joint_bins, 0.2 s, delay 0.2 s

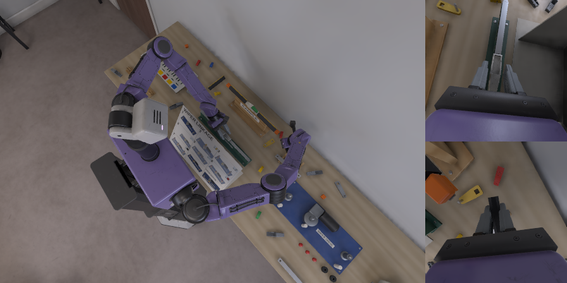R joints 90 25 55 55 105 63 -66, 643 -215 846, 8 18 -98, 93 -38 0, 19. L joints 98 35 45 114 90 13 -21, 406 15 860, 6 -64 -77, -99 -11 1, 36. Torso joints 805. Base. Camera 107 -314 2102, 17 26 -95, 81 -58 -1

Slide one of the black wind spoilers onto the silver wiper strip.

137 122 119 128 119 146 108 0 140 143 144 134 151 155 99 114 128 128 128 128
